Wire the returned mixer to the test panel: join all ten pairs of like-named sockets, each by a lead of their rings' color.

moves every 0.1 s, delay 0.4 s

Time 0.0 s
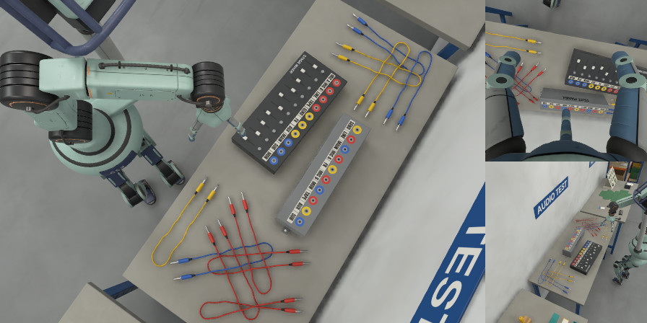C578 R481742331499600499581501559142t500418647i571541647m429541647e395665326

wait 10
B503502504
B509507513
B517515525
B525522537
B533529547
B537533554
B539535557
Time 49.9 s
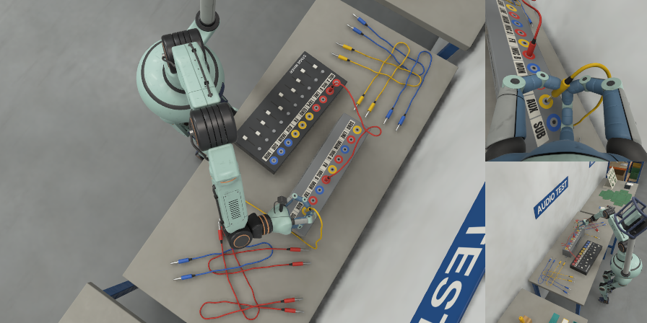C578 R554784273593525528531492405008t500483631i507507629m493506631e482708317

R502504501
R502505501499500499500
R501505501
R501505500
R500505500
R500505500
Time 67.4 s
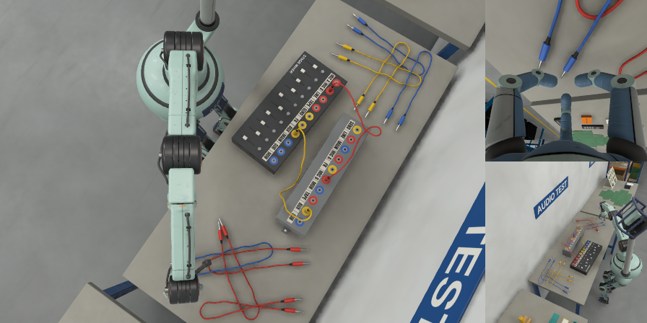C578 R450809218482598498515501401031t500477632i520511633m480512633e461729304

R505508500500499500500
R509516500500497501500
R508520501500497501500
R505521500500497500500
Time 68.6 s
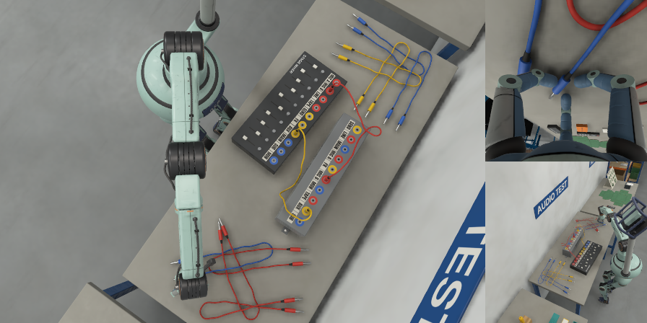C578 R452824217479598496520500402030t500477632i519511631m480512633e463736302

Rt500504500i497498502m504497500
Rm504497500
Rt500498500i502501502m505498500
R499503500t500502498i498498499m504498497
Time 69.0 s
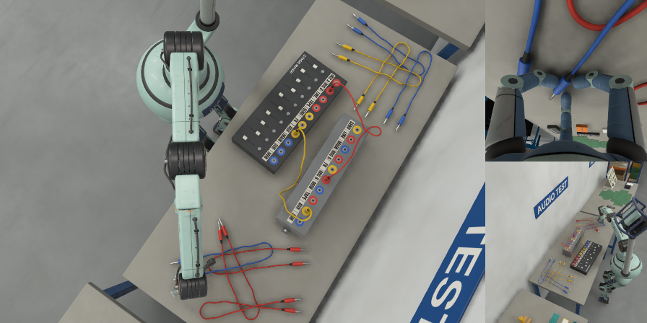C578 R452824217480598496520500402024t500480632i516509631m482510633e463736302

Rt500509495i491494494m510494492
Rt500515491i484490488m515490486
Rt500515490i485490487m515489486
Rt500516490i488489489m511488489
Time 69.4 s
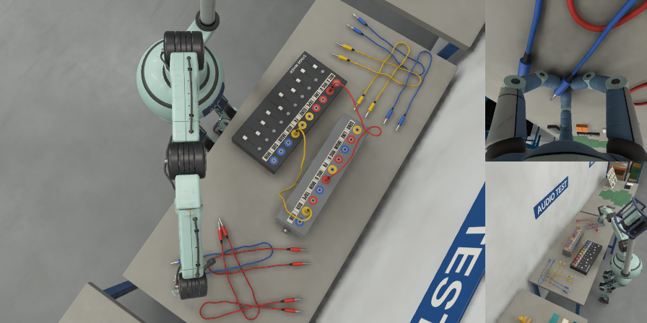C578 R452824217479598496520500402018t500481633i513508632m486508633e463735302

Rt500513493i493491494m505490494
R500502500t500511495i495491496m504490496
Rt500511494i495490495
R500503500t500512493i494490493m504489494
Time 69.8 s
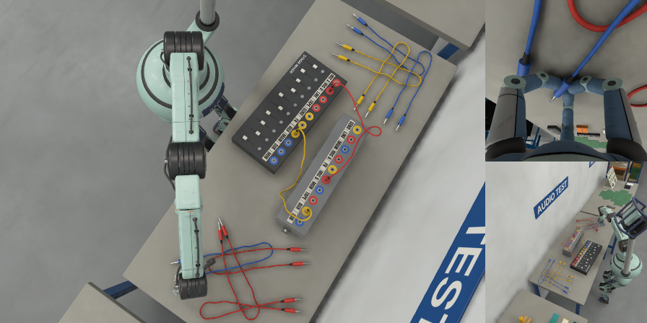C578 R452825217479598496520500402009t500483631i507508628m494508629e463736302

Rt500514491i492488491m506487491
Rt500516490i491487489m508487489
Ri490487489m509486489
Rt500515490m508486489
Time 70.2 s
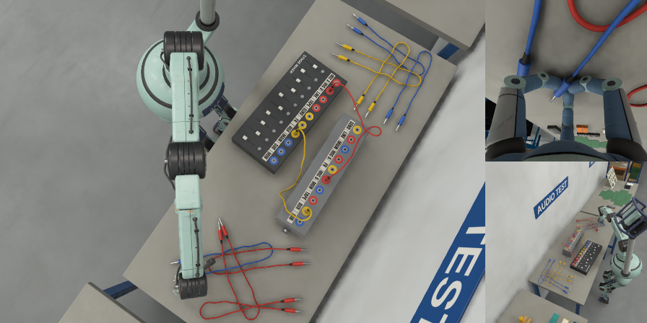C578 R452825217479598496520500402008t500484631i507508629m494508630e463736302

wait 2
R500486500
R501468500500500499500
R502451502500499497500t500512493i495488493m503488494
R503442505500499495500t500511493i497489494m501488495
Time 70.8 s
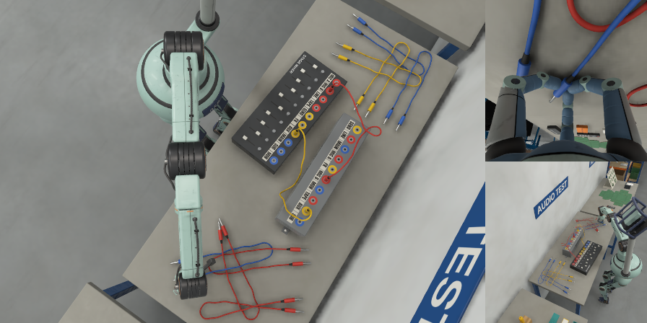C578 R452825217480598495520500402008t500484631i507507629m494507630e463736302

R504438508499498492500t500512493
R504438511498498490500t500515490i495488492m502487493
R505439512497497489500t500517489i493487491m504486492
R505440513496496489500i492486489m506485491
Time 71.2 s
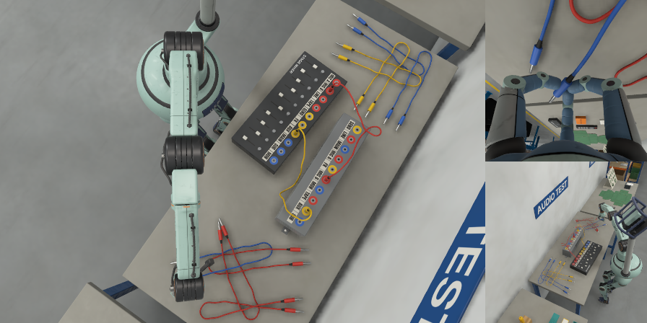C578 R453809217483598495521499402008t500483631i507507629m494507630e462728304

R505439514496496489500t500516489
R506440514495496489500m505485491
R507439515493495489500
R508441517493495489500
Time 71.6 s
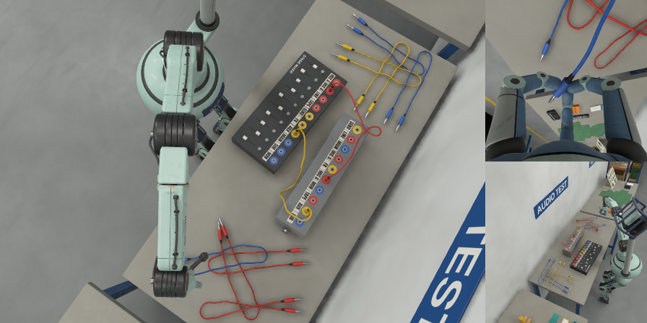C578 R455782222498600491524491403008t500483631i507507629m494507630e460709312

R511442520493493488500
R514446524494492487500
R522459532496491485500i493486489m503485491
R529474540499489484500
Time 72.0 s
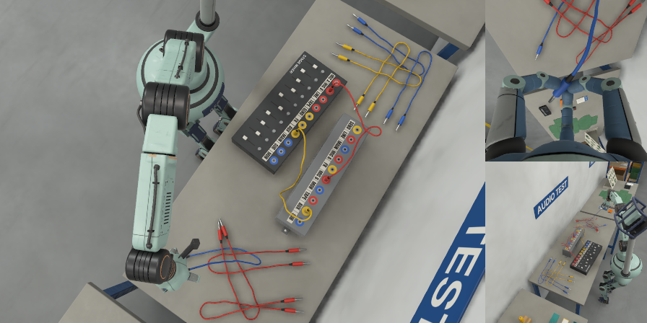C578 R459756228515597482528478407008t500483631i507507629m494506630e457692324

R534493544503489484500
R536510544507490484500
R538521544509491483500
R536526542510492484500i494485489m502485492
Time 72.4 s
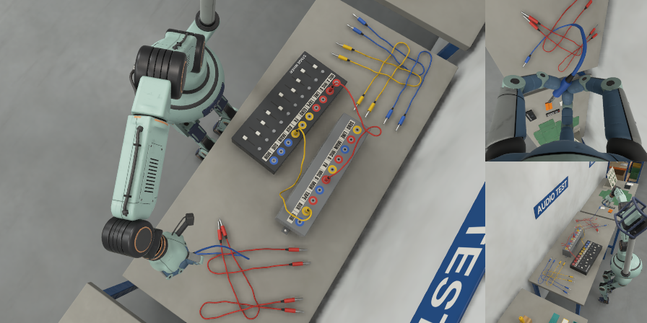C578 R467735240537590478533465413008t500483631i507506629m494506630e456680338

R535528542510492485500
R536529543511493485500
R536529542511494485500
R536530542511494485500
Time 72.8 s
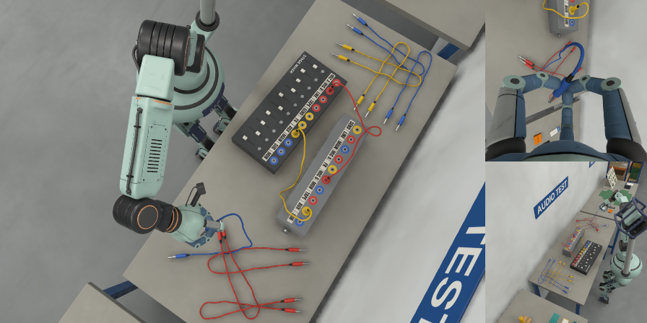C578 R484739260560580492537464414008t500483631i507506629m494506630e459673349

R536530542512495486500
R536530543513495486500
R536529544513496486500
R536529543512496487500
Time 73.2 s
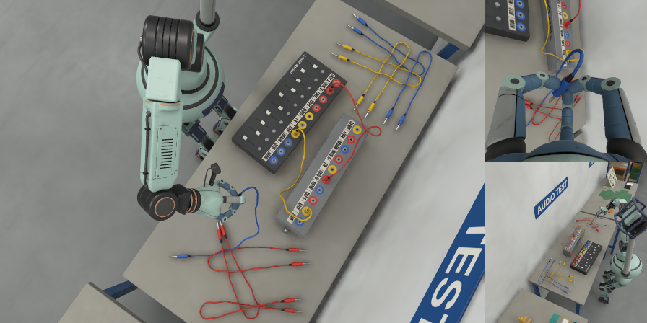C578 R500750279576564509537468413008t500483631i507506629m494506630e461672351

R537529544512496488500
R536530545513497489500
R533532543512498491500
R529536540511498493500
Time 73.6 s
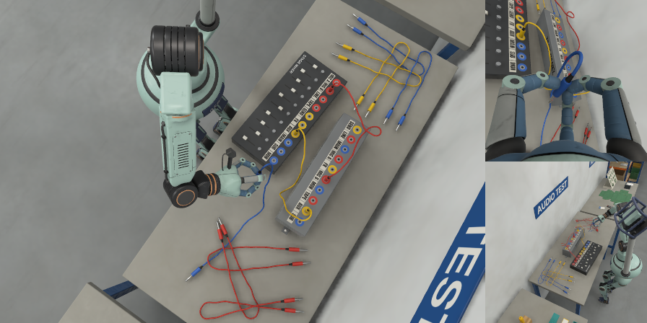C578 R515762299586544524537477410008t500483631i507506629m494506630e465674348

R521543530509499495500
R513546519505499497500
R506541510502499499500
R501531505
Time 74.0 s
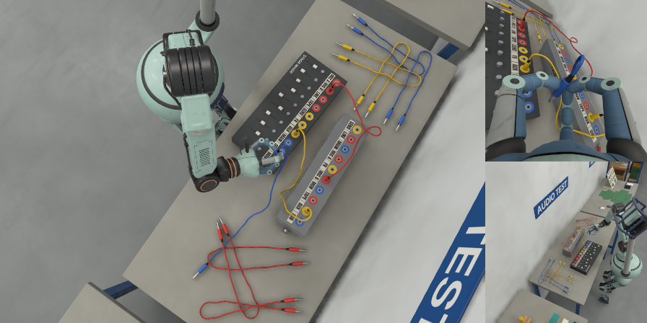C578 R530775318591526533537487408008t500483631i507506629m494506630e472681340

R500517503
Rt500514491i497488493m499488496
R500500500t500513492i498489494m498489497
hold
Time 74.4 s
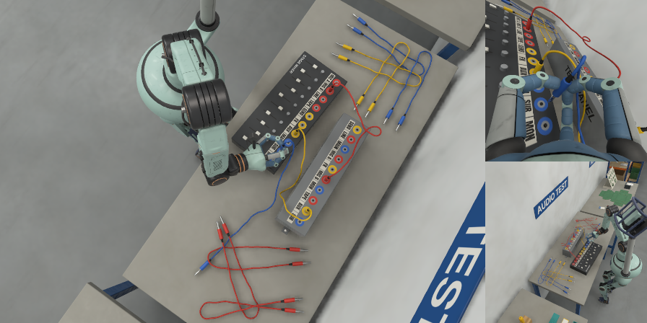C578 R535792326591519536538492408008t500483631i507506629m494506630e479695327

hold
hold
hold
R500501501500500501500
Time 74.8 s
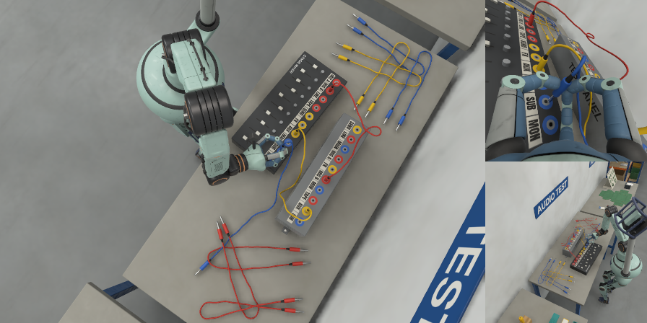C578 R535795326591520536538492408008t500482632i507506629m493506631e480698324

R502502502499500502500t500514491
R503502503497500502500
R503503504497500502500
R503503504497500502500
R502504502
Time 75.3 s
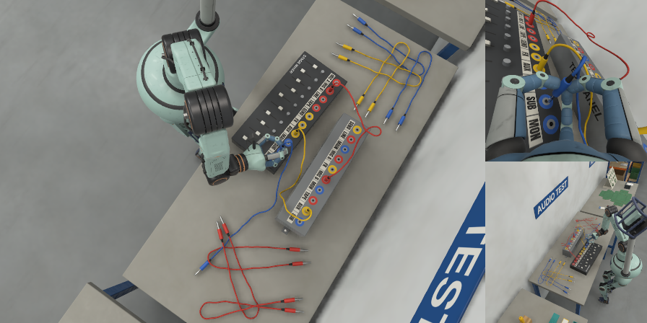C578 R535795327591521536538492408008t500482632i507506629m493506631e480698324

R500505500
R500505499
R500505499
R500505499
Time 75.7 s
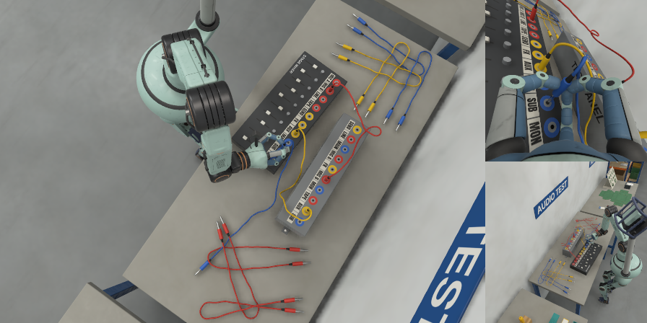C578 R537797328590525535538489408008t500482632i507506629m493506631e481696326

R499505499
R499504500
hold
hold
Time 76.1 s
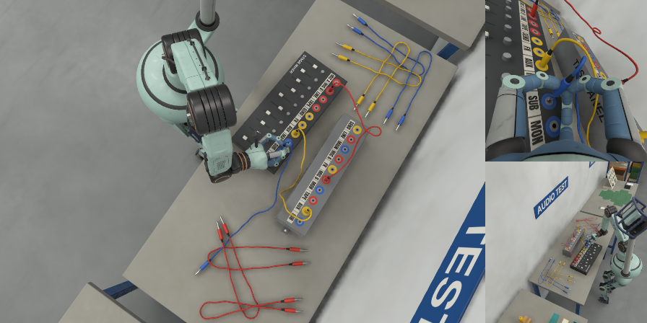C578 R537799328590525535538489408008t500482632i507506629m493506631e482698325

Rt500515490i497488494m500489495
Rt500514490i498489495m499490496
R500500500499500504500t500519485i494487491m503487493
R500500500496500511500t500520485i493486491
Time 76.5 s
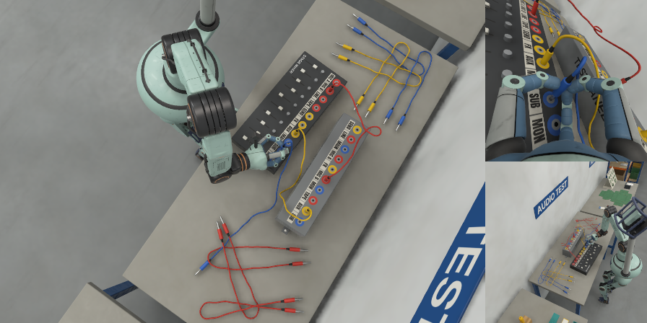C578 R536800328590525535538489408008t500483632i507506629m493506631e482700323

R500500500493500517500m504486492
R500501500492500520500t500518487i494485491
R499503499493500521500i493485489m505485490
R498506498493500521500t500520484i491483487m507484487
R499509498493500520500t500522482i489482485m509482485
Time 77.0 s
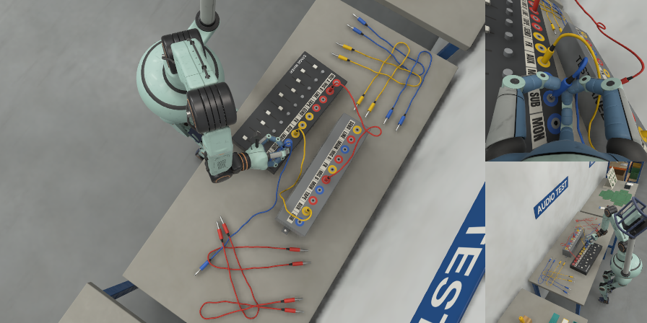C578 R536800328588532534539490409008t500483631i506507629m493506631e482696327

R499513499494500516500i488482484m510482484
R500516499495500511500t500521483
R501517500497500506500t500522486i480487480m520485478
R502516501499500503500
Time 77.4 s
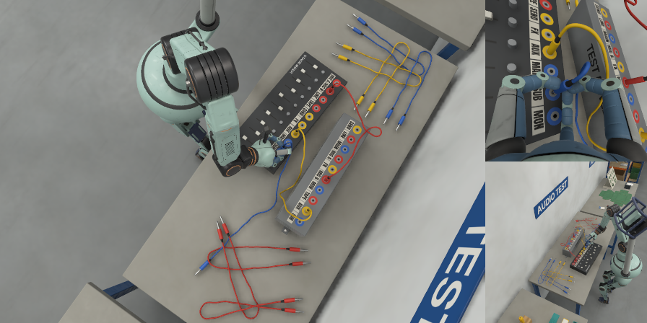C578 R536802327574560529542491410008t500483631i506507629m493507631e483683341

hold
R502510500
hold
hold
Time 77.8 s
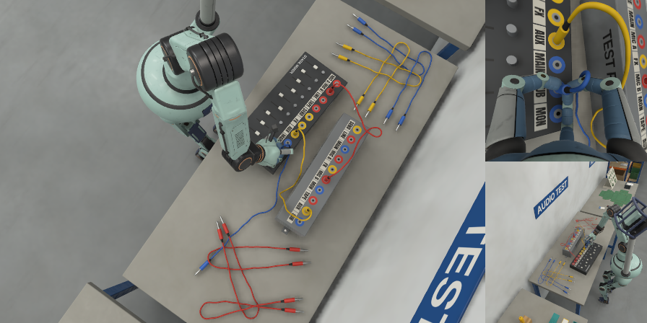C578 R536807327563574524544492410006t500484630i507505629m494507629e485682345

R500505500t500520487i481487481m518486480
R498501500t500512493i491492491m509492490
R498501499t500499500i505501500m494500500
R498499499t500492501i513505503m486505503
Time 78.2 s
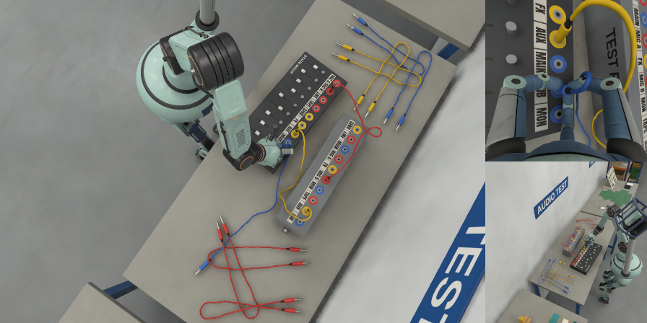C578 R535808327562575524544492410006t500485631i507506629m495507629e485681345

R495489498t500491502i515505503m485505503
R492476497t500493502i512504503m485505504
R493460498500500499500t500498501i504502502m492502502
R497450499i500500501m498499501
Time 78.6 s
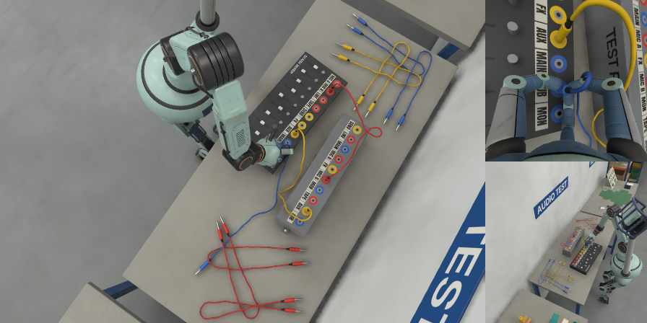C578 R535807327562575524544493410010t500483631i508508629m493509629e485681346

R502450502i499500500m501499500
R506456503t500501499
R506467502
R505478502
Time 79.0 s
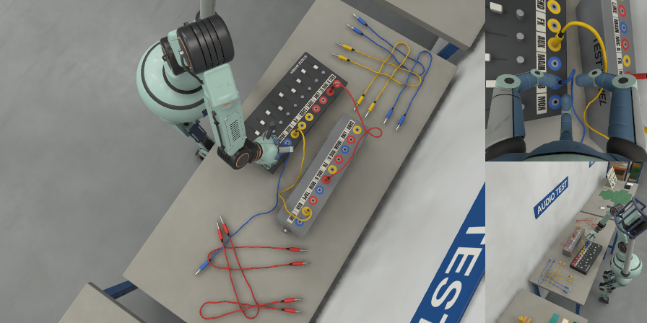C578 R532794326562574524543492410034t500476633i521512633m478513633e480675353

R503489501
hold
hold
hold
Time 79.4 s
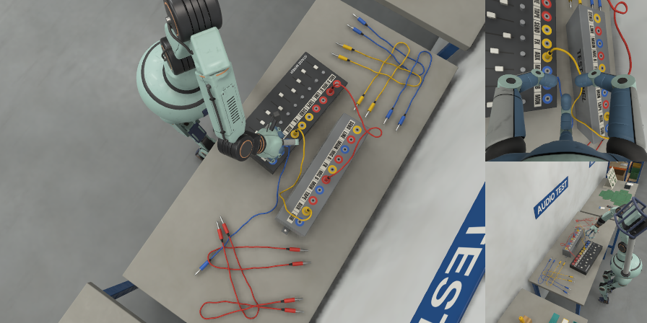C578 R534777327562575524543492410032t500477632i520512633m479512633e474668367

R500500500
hold
B500498500
B500494500
B501489500
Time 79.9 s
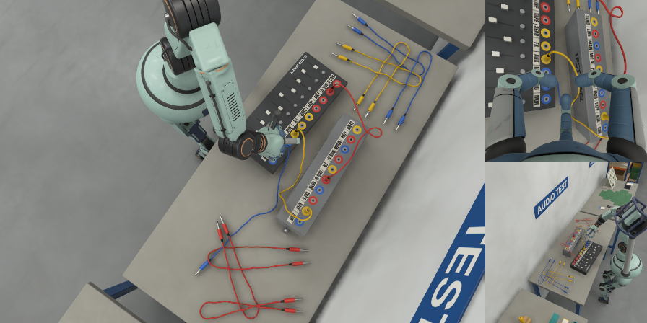C578 R535776327562574524544492410031t500477632i520512633m479512633e473667369

B501485500
B501481500
B501477500
B501474500
B502471500
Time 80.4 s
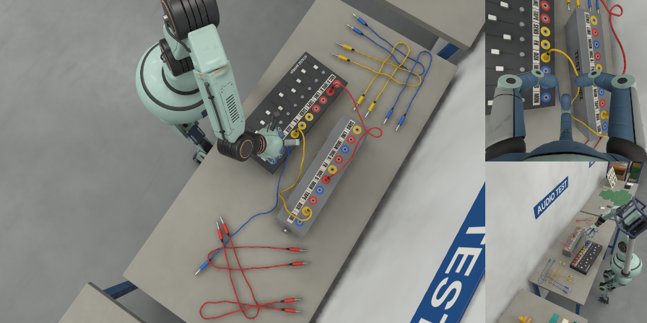C578 R534775325562575524544492410031t500477632i520512633m479512633e472667367

B502469500
B502466500
B502464500
B502463500
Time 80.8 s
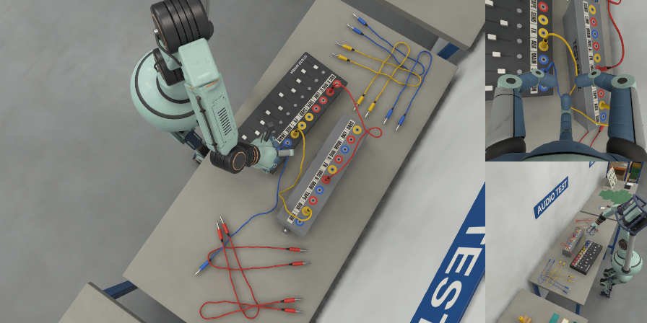C578 R529775317562574524544492410031t500477632i520512633m479512633e467667359

B502463500
B502463500
B502463499
B502464499
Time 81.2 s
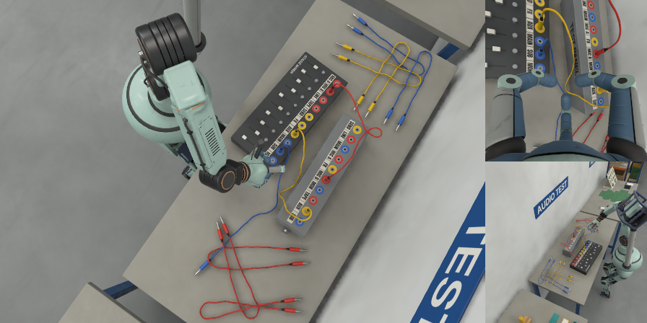C578 R522775304562574524544492410031t500477632i520512633m479512633e460667346

B502466500
B502468500
B501469500
B501471500
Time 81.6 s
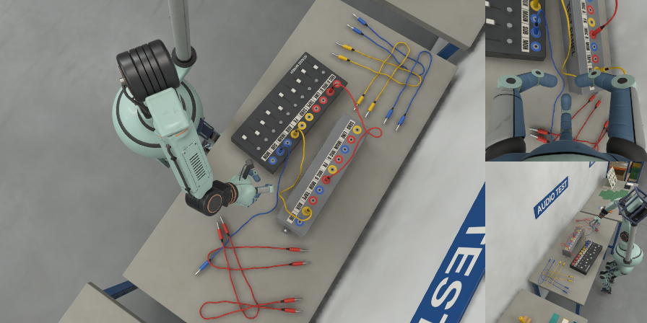C578 R513776289562574524544492410031t500477632i520512633m479512633e452667331

B501475500
B501478500
B501483500
B501486500
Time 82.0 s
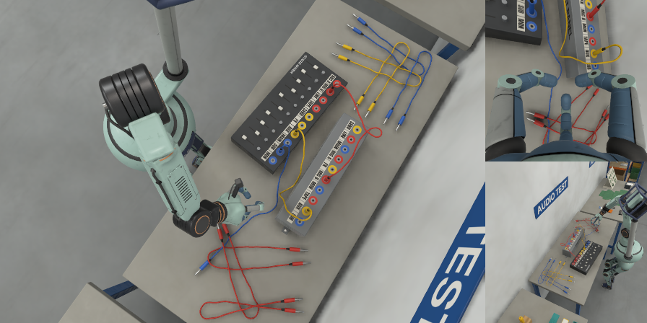C578 R506776277562574524543492410031t500477632i520512633m479512633e445667319

B501491500
B501495500
hold
hold
